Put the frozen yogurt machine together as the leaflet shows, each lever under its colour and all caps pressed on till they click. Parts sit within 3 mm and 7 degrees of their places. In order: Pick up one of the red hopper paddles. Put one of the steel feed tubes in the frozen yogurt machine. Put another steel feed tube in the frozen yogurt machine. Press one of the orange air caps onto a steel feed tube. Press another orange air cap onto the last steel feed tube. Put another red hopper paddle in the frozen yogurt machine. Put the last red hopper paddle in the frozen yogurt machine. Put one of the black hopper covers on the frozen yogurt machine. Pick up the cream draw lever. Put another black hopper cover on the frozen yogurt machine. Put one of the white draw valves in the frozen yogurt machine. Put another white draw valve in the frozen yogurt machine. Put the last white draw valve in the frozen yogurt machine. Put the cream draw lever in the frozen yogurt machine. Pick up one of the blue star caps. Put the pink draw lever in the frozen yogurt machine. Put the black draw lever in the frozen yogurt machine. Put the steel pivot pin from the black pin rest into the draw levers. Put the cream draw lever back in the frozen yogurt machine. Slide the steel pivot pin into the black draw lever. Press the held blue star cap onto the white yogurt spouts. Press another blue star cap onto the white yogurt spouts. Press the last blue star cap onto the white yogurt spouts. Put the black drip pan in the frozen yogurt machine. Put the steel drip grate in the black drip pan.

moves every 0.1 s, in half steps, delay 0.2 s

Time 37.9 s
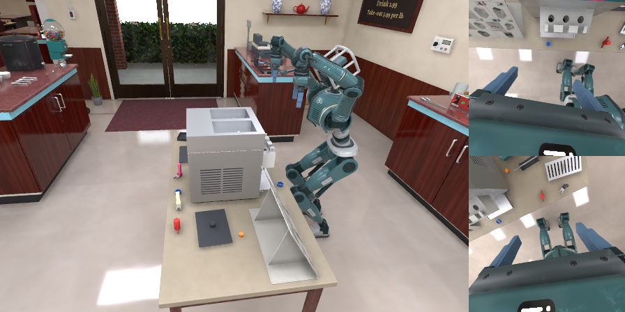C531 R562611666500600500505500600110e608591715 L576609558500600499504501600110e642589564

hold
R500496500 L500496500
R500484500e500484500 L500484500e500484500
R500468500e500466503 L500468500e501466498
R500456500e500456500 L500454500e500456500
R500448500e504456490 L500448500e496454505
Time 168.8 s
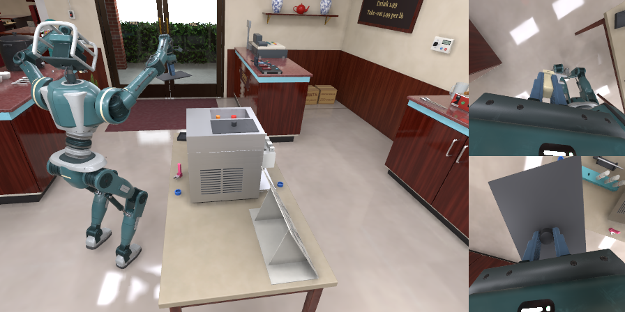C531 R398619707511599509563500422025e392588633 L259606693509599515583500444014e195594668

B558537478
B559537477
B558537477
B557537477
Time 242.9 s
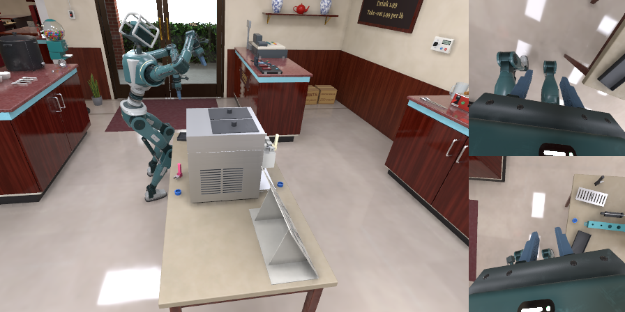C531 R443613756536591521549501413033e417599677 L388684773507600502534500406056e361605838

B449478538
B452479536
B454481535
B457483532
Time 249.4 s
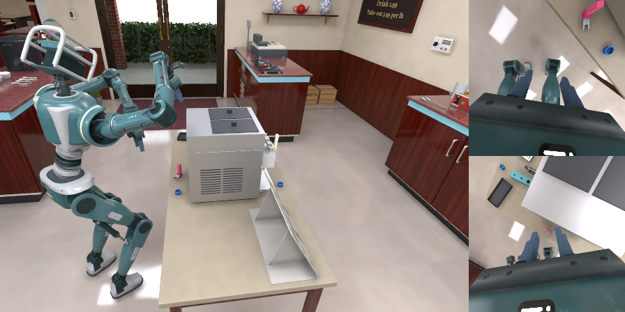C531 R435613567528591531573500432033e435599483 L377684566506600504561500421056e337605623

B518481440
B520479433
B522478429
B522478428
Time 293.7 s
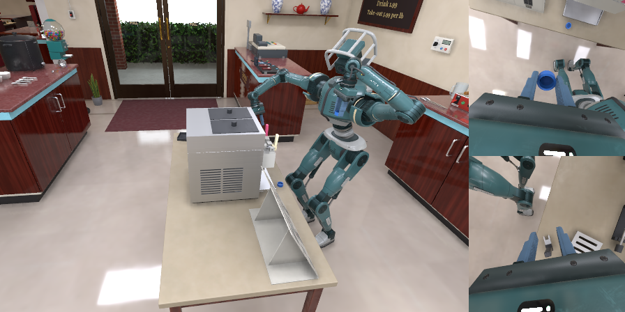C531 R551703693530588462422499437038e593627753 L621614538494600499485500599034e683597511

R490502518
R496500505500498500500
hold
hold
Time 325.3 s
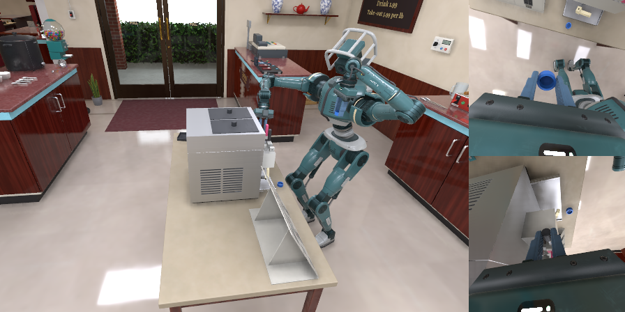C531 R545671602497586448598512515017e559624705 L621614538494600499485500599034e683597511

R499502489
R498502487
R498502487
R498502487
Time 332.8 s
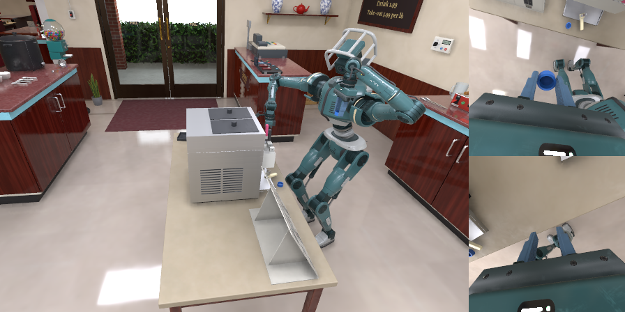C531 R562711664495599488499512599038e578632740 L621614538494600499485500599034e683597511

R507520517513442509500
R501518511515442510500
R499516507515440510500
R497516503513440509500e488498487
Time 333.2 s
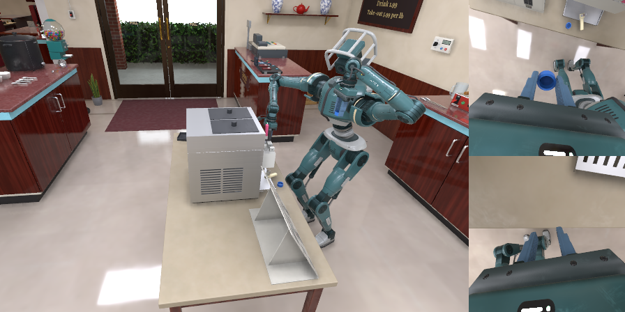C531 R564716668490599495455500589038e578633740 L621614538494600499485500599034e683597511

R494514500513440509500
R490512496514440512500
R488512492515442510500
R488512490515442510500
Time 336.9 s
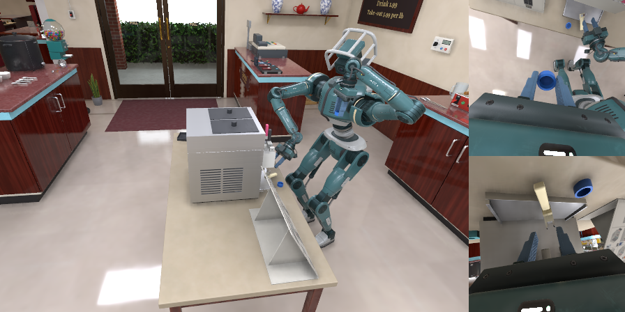C531 R563714578436562454559500419038e566635654 L621614538494600499485500599034e683597511

R503540500e506536502
R500538500e506540508
R503538500e508546512
R502536501e509538508
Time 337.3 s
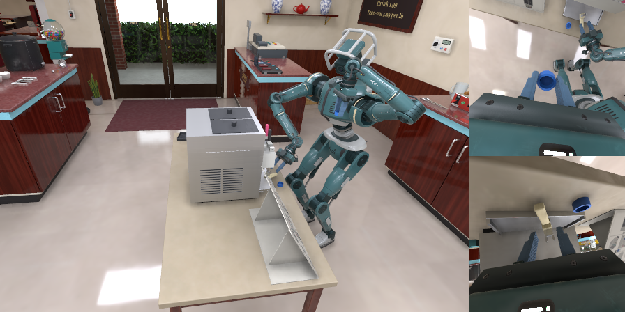C531 R565723577437562452560499420038e567644655 L621614538494600499485500599034e683597511

R500532500
R500526500
R500514500
R500504500
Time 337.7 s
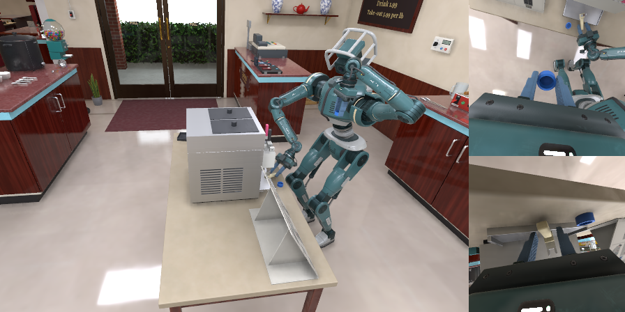C531 R565729577437562452560499420038e569650656 L621614538494600499485500599034e683597511

hold
R500500500500500500462
hold
hold
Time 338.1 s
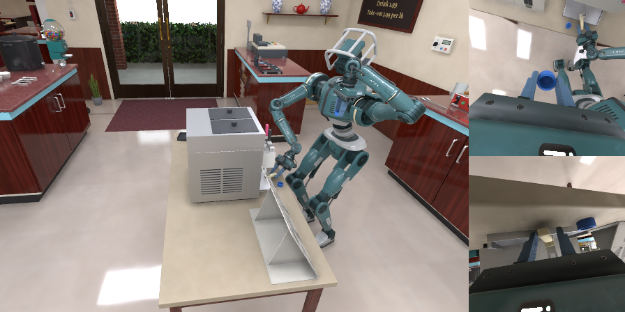C531 R565731577437562452560499420034e569651656 L621614538494600499485500599034e683597511

hold
hold
hold
hold
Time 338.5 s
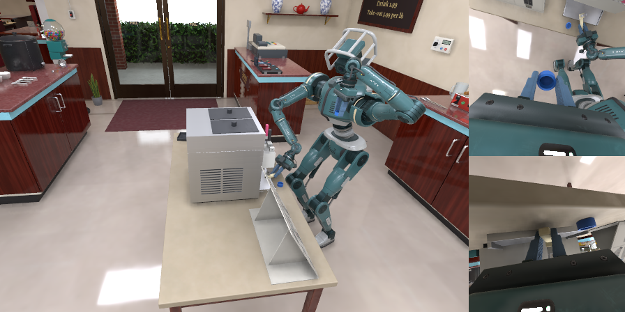C531 R565731577437562452560499420017e569651656 L621614538494600499485500599034e683597511

hold
R500484500
R500468503498500496500
R503452508494502479500
R508444515489506461500
R513444525488508450500
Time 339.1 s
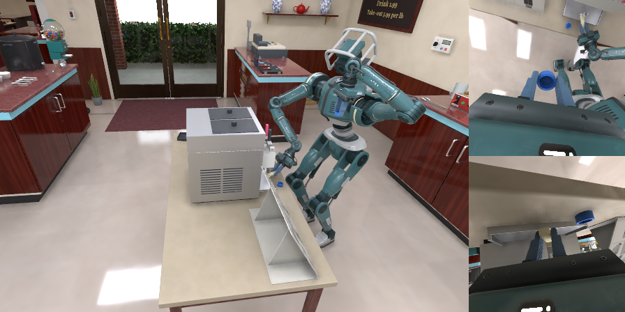C531 R565725578442565451559493420017e566646659 L621614538494600499485500599034e683597511

R518450531489510445500
R523458538492512442500
R526470544494512439500
R526480546497514439500
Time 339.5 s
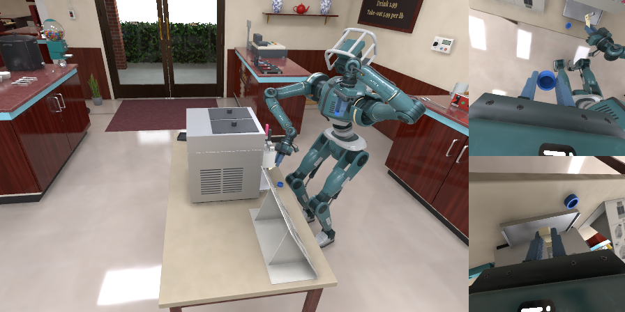C531 R568715584463578450547469418017e561639671 L621614538494600499485500599034e683597511

R525486551501516440500
R525492551504516443500
R522498554507516443500
R518506555513516442500
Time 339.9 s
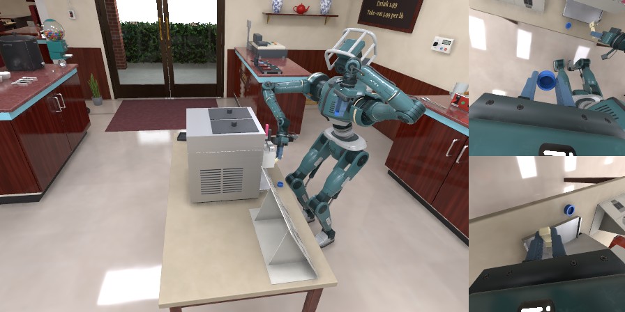C531 R574710596499588452516453413017e558631689 L621614538494600499485500599034e683597511

R513510556516518442500
R504516554519516445500
R495520551520514446500
R482522542523514446500
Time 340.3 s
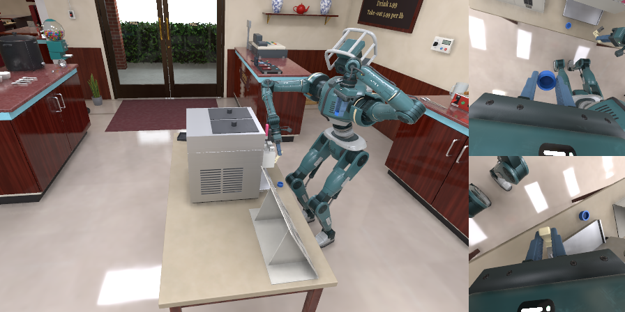C531 R576712608530587460486462408017e559634699 L621614538494600499485500599034e683597511

R467522532525514450500
R460518516524510460500
R459514504520508467500e499522446
R467508498515506476500
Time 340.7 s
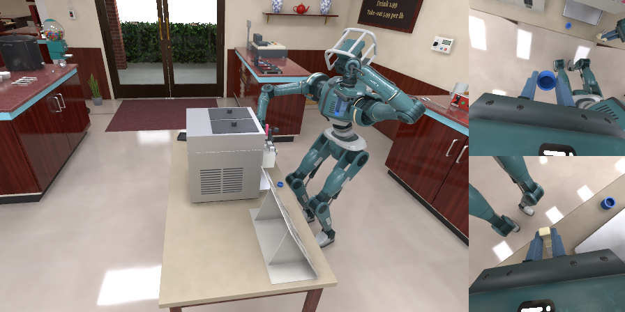C531 R570717615557577470467488406017e560643696 L621614538494600499485500599034e683597511

R476506498512504486500
R487502500
hold
R498500499500500500500
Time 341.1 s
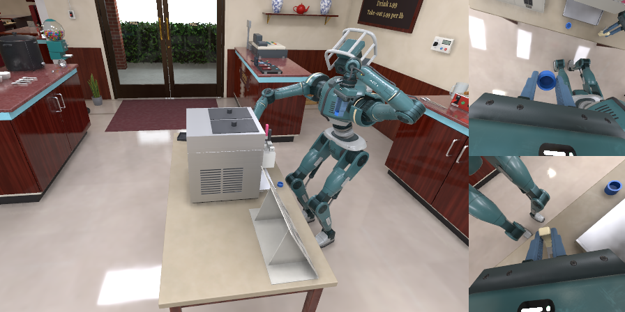C531 R565718614565571475464500407017e560645688 L621614538494600499485500599034e683597511

hold
hold
hold
R499504502
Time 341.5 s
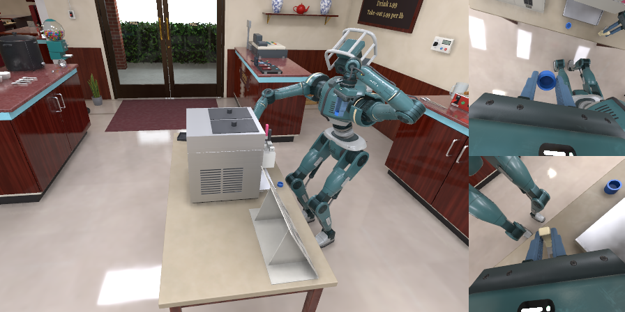C531 R564718614565571475464500407017e560646688 L621614538494600499485500599034e683597511

R499508502
R500512500
R501512498
R500510500
R500508500
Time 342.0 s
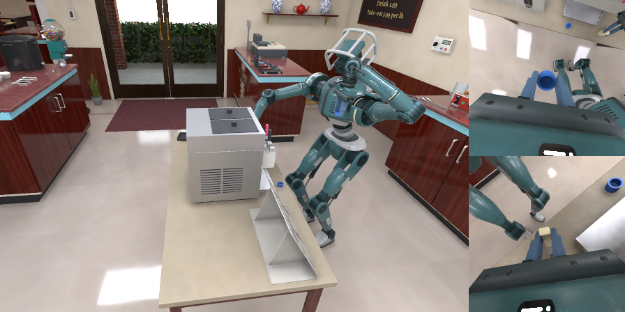C531 R564720614565571475464500407017e561647688 L621614538494600499485500599034e683597511

R500508500
R500500500
hold
hold
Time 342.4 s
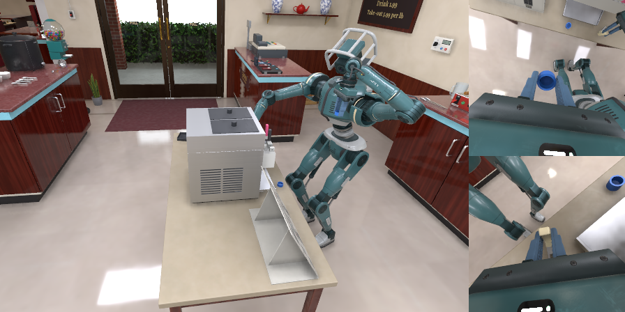C531 R564721614566571475464500407017e561648687 L621614538494600499485500599034e683597511

hold
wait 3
R500500500500500500518
hold
hold
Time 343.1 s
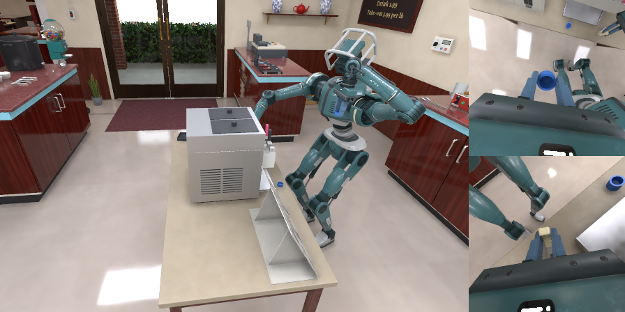C531 R564721614565571475464500407017e561647687 L621614538494600499485500599034e683597511

hold
R500498500
R500484500
R500466500
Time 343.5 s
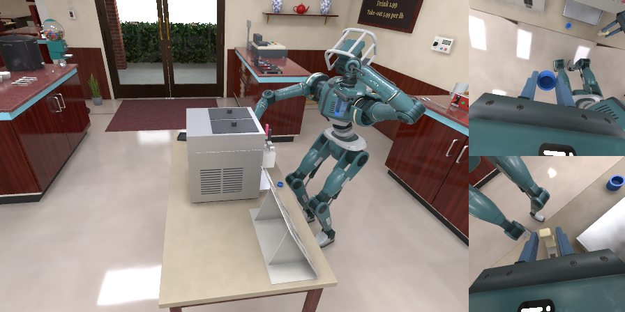C531 R564721614565571475464500407035e561647687 L621614538494600499485500599034e683597511

R500448500
R500440506
R496452523e495468533
R493474542503502500503e499474541
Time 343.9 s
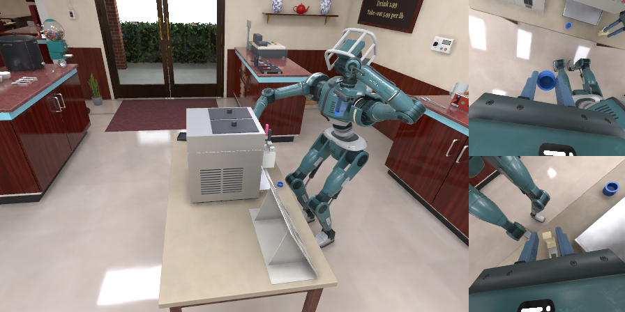C531 R564712614565572475464500407035e559642691 L621614538494600499485500599034e683597511

R490492542510510501500e501480538
R491500532521522503500
R492504522533532505500
R491506519539540507500
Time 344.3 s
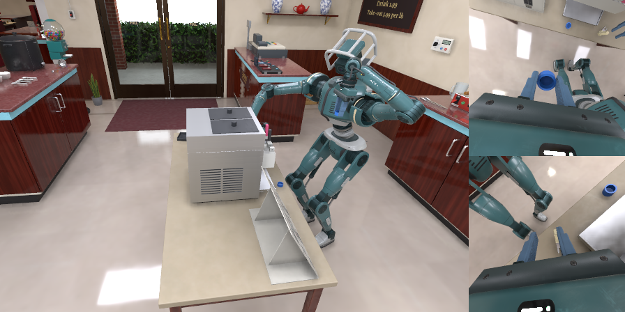C531 R563707622563574475458505409038e559637699 L621614538494600499485500599034e683597511

R490508518540544508500
R491508513539546510500e497464500
R496506505536548510500e497458495
R501502496533550510500
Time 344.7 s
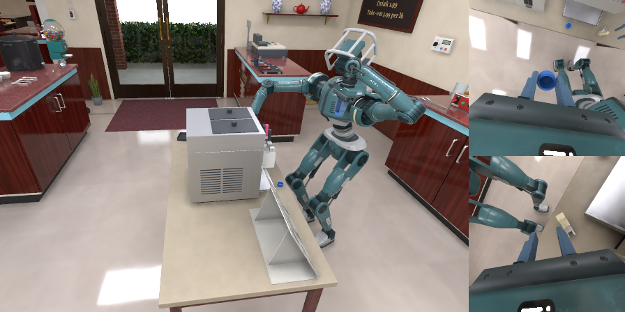C531 R561709626552583480433525431038e559630701 L621614538494600499485500599034e683597511

R502502491532550512500
R501502490531552513500
R501500490528554514500
R499500492527554515500
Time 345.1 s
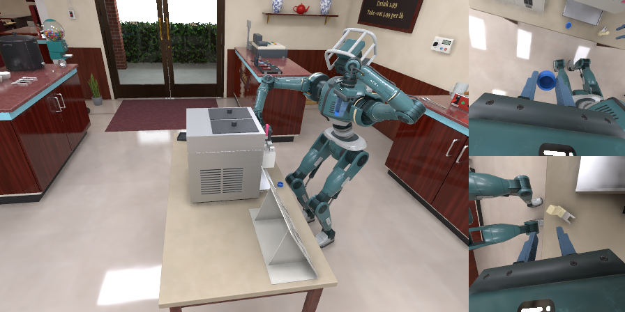C531 R561709625537592485410531468038e558623697 L621614538494600499485500599034e683597511

R499500492524556515500e500476476
R501498493521556515500e500486482
R499498492520556517500e500490479
R499498492517558517500
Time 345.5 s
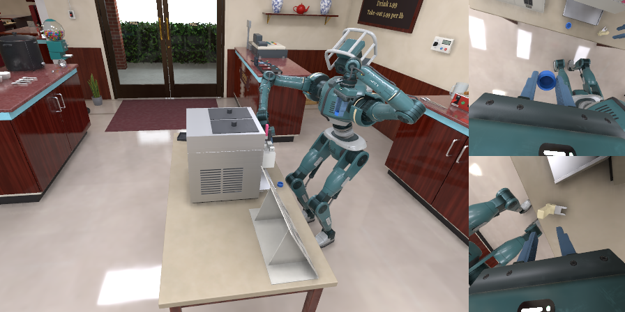C531 R561709623521597491403523513038e558617693 L621614538494600499485500599034e683597511

R501498490514558517500e501488477
R499498492513558519500e501492474
R499498492511558520500
R501496493507558522500e502492470
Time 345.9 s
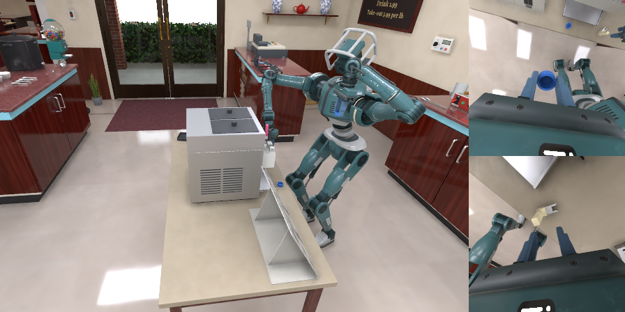C531 R561709622506600497416506554038e558615687 L621614538494600499485500599034e683597511

R501496493506558524500e501504474
R499496492503558524500
R501496490500558524500
R501496490498556524500
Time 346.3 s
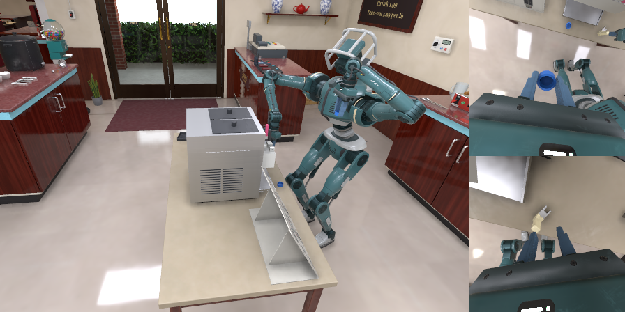C531 R561708620489599504447491585038e559614680 L621614538494600499485500599034e683597511

R501496490495556527500
R501494490494556529500e510492455
R502494489492554528500e512492452
R502494489491552526500
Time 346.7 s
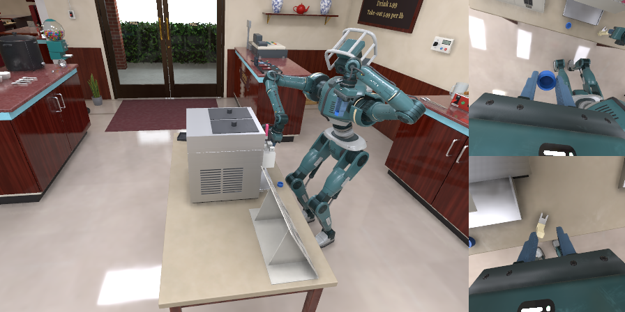C531 R561707618473596510490487599038e560612672 L621614538494600499485500599034e683597511

R504494490490544523500
R504494490490534521500
R501496493493524515500
R501498496495516509500
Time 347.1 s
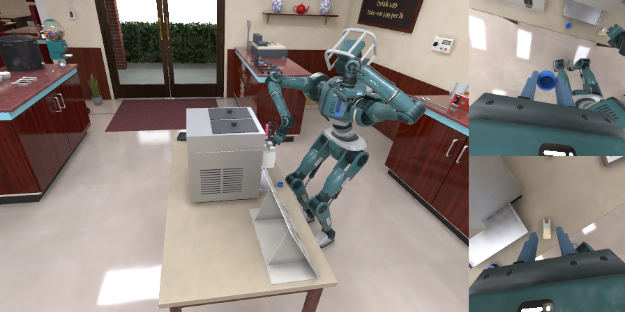C531 R562706615460590516527495596038e563613664 L621614538494600499485500599034e683597511

hold
R501500498499502502500
hold
hold
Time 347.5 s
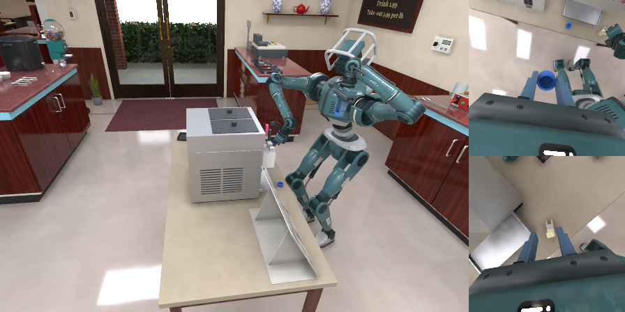C531 R562706614456588517536500593038e563613662 L621614538494600499485500599034e683597511

hold
R500514503
R499528504503502500500e496530499
R499538504e494542500
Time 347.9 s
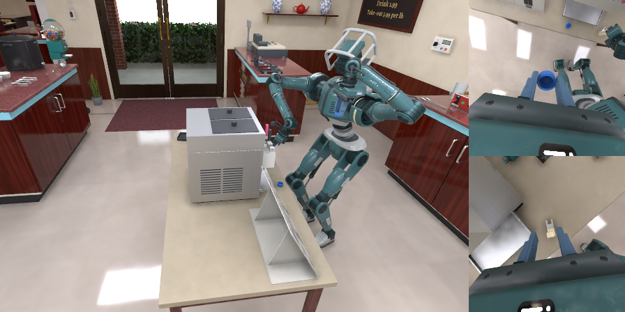C531 R562707614456588517537500593038e563614662 L621614538494600499485500599034e683597511

R499542504500502500500e496544502
R500542503e495548506
R499538502e496546507
R500536500500500500500e499538504
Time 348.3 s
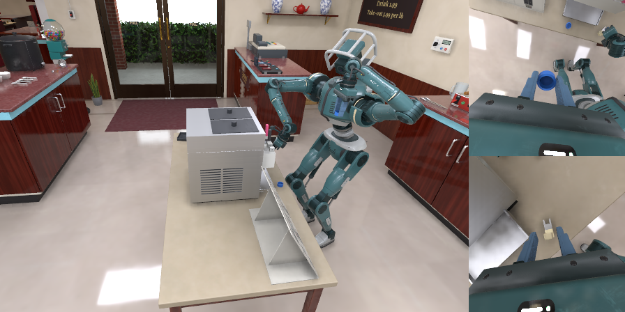C531 R562716615457588518538499592038e562624663 L621614538494600499485500599034e683597511

R500536500e500544506
R500528500e502540504
R500524503e502532504
R500514500
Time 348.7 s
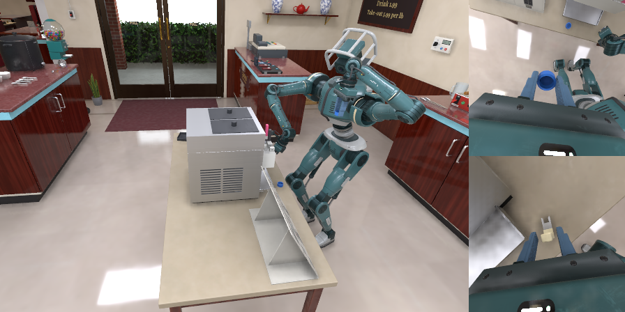C531 R562723615457588519538499592038e562633664 L621614538494600499485500599034e683597511

hold
hold
R500500500500500500462
hold
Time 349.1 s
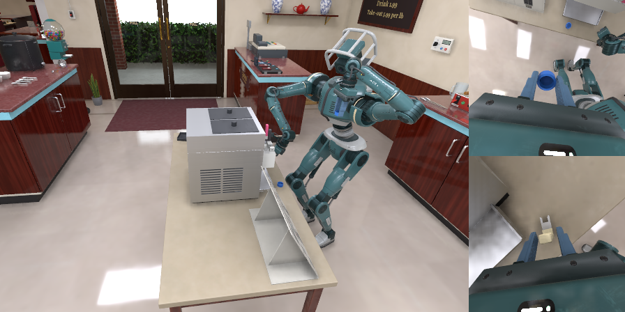C531 R562725615457588518538499592038e562635664 L621614538494600499485500599034e683597511

hold
hold
hold
hold
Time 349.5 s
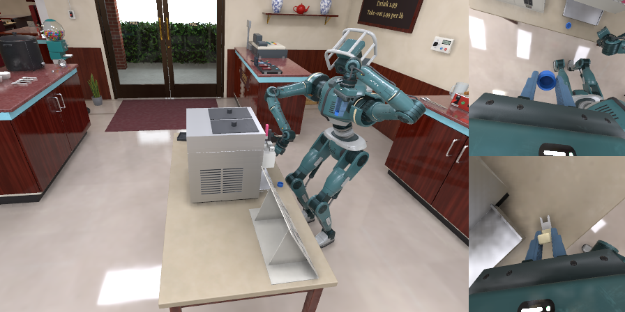C531 R562725615457588518538499592017e562635664 L621614538494600499485500599034e683597511

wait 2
R501482498
R501462493500498500500
R505436473498490499500
R511416451500480497500
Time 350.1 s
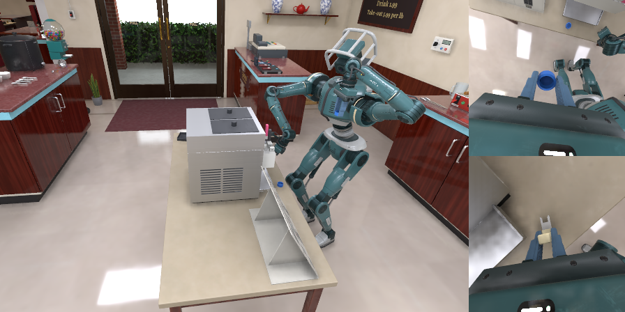C531 R562721615457588518538500593017e561632665 L621614538494600499485500599034e683597511

R514402435500472497500e507438480
R516396427500466497500e510436477
R517394422500460497500e514440475
R517396419500456497500e515440479
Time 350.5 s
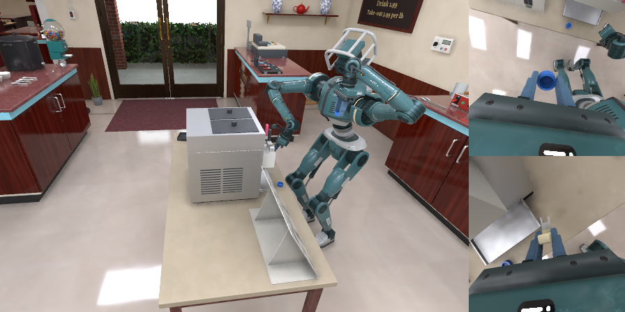C531 R564703604456589510522500598017e562624662 L621614538494600499485500599034e683597511

R514398417498456499500
R514400414499458502500
R513404411499460502500
R509410410497462503500
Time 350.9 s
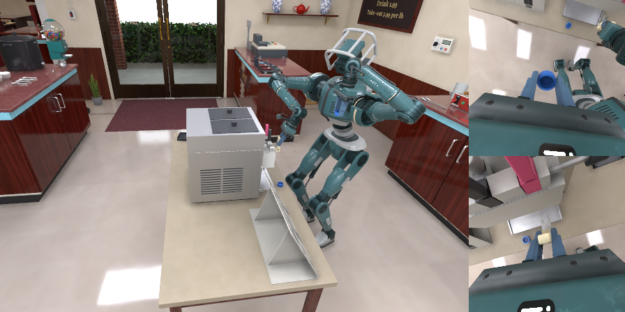C531 R568680586456590495489500599017e565611657 L621614538494600499485500599034e683597511

R498430416499470504500
R492454427499478504500e528486461
R488482447499486502500
R485502468499492502500
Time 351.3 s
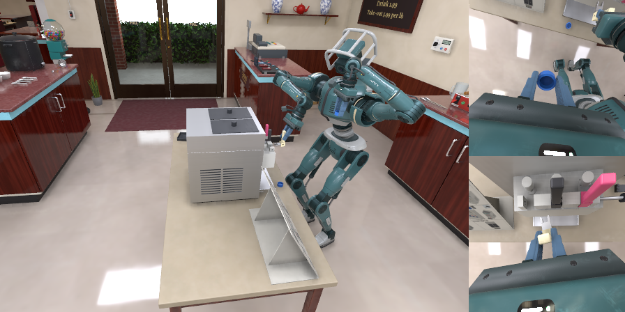C531 R569662565457589483463500593017e573604647 L621614538494600499485500599034e683597511

R489508485
hold
hold
hold
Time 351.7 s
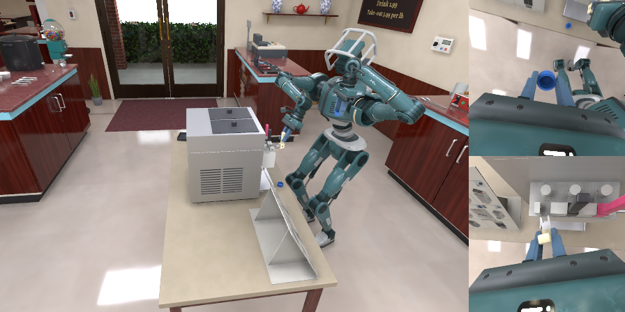C531 R567663561457588481460500592017e574605645 L621614538494600499485500599034e683597511

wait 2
R497502500
R494502500500500497500
R492502501
R492500501
R492500501
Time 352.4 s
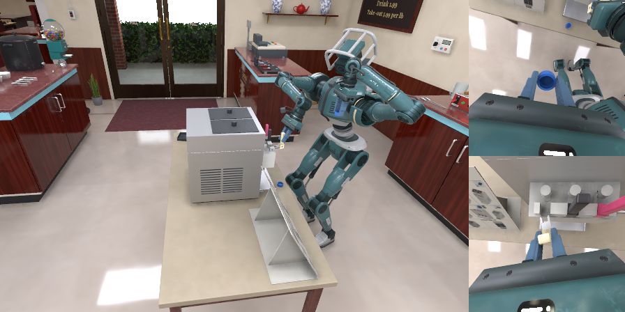C531 R566663561458589481460501592017e573606645 L621614538494600499485500599034e683597511

R492500501500502500500
R493500499500504500500
R494500498502506501500
R494500495502510501500
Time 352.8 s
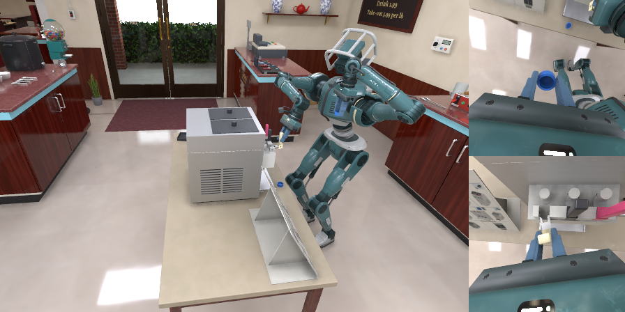C531 R564663561458589481461501592017e573606645 L621614538494600499485500599034e683597511

R492500493500514500500
R492500493500516500500
R492500493500516500500
R491500495499514502500
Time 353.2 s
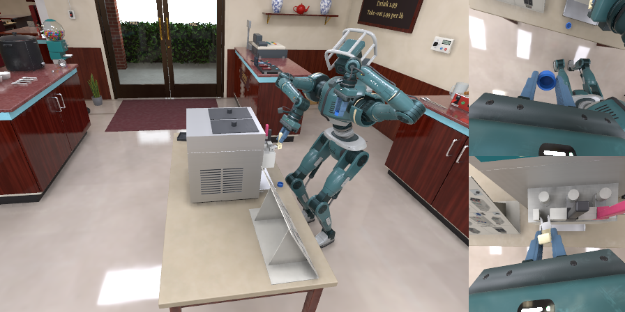C531 R563663560457589485469501595017e576607642 L621614538494600499485500599034e683597511

R491500495499514502500
R491500495500516500500
R492500493500514500500
R493500496500508500500
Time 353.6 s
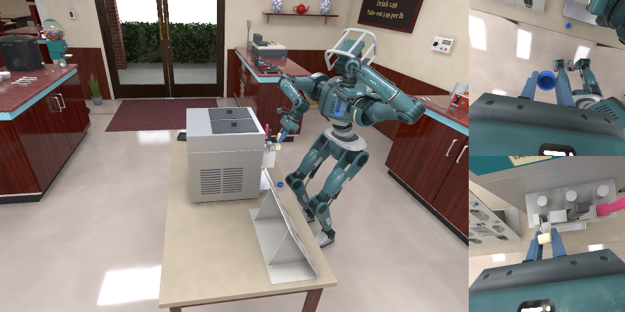C531 R561663558455589490480501598017e578608638 L621614538494600499485500599034e683597511

R493500499
R493500499
R491498498
R491498498
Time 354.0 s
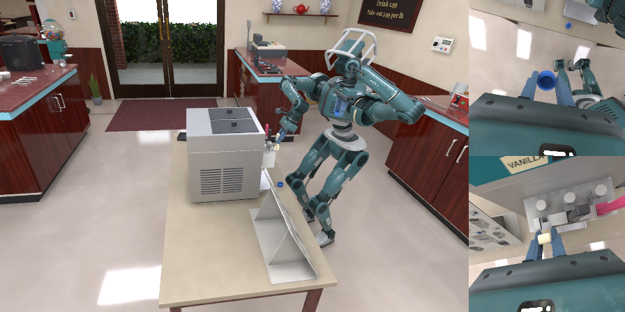C531 R559663558455589493485501599017e579609637 L621614538494600499485500599034e683597511

R494500498
R496502499
R497504500
R497504500
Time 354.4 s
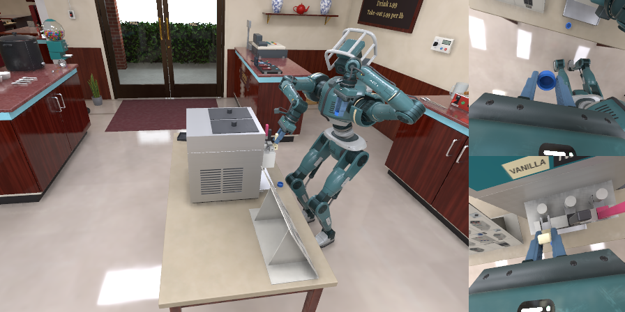C531 R558663557455589492485501599017e579609637 L621614538494600499485500599034e683597511

R500504500
R500506500
R500508500
R500510500
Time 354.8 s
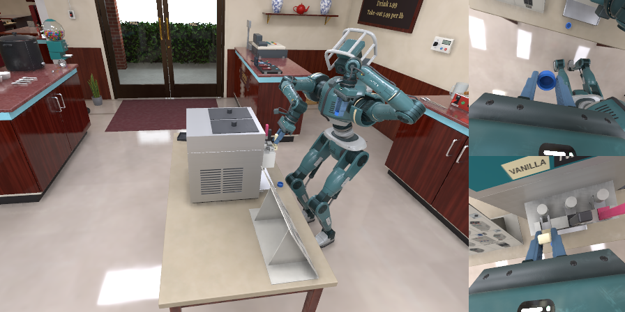C531 R558664557454589492485501599017e579610637 L621614538494600499485500599034e683597511

R500500500
hold
hold
hold
hold
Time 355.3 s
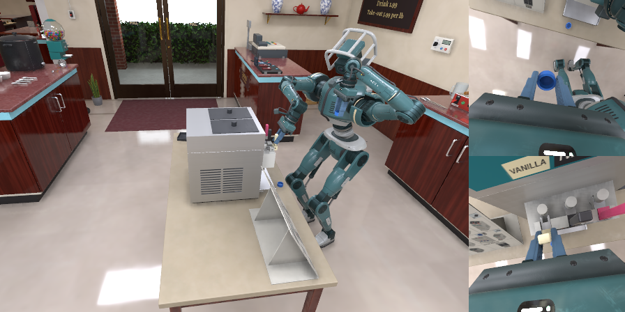C531 R558664557455589492485501599017e579610637 L621614538494600499485500599034e683597511

hold
R497500500
R496500499
R493498499
R491498498500502500500
R490500499
